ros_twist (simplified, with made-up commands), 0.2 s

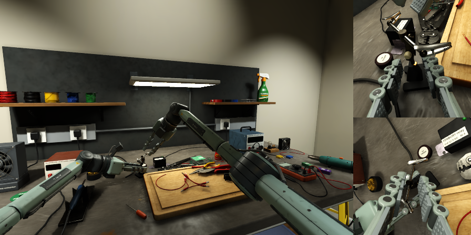R 849 -134 121, 51 42 -75, -40 -66 -63, 22. L 852 -90 36, 42 -82 -39, -89 -46 1, 33. Camera 155 -30 343, 94 -32 -11, -32 -95 0

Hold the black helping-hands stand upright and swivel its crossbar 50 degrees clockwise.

right_twist: {linear: {x: 0.022, y: 0.018, z: -0.030}, angular: {x: 0.00, y: 0.00, z: 0.00}}
right_gripper: {position: 0.022}
left_twist: {linear: {x: 0.000, y: 0.000, z: 0.000}, angular: {x: 0.00, y: 0.00, z: 0.00}}
left_gripper: {position: 0.000}
